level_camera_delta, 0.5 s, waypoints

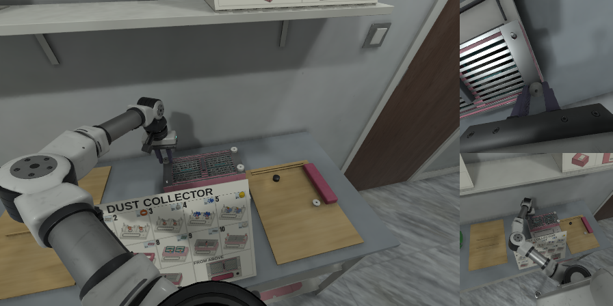R -246 564 547, 0 100 -1, -100 -1 -9, 25. Base. Camera 673, 0 70 72, 100 0 0

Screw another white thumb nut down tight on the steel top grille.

R501500501500630499489 B500500500
